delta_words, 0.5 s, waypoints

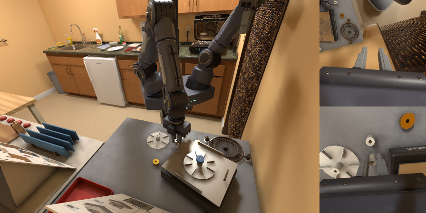R 45 507 463, 0 100 0, 77 0 -64, 17. L 314 86 616, 0 100 0, 64 0 77, 24. Base. Camera 539, -3 56 83, 100 6 0

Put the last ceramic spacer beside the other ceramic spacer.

R left 1 down 18 away 1 tipaway 0 open 21 L away 1 B500500500
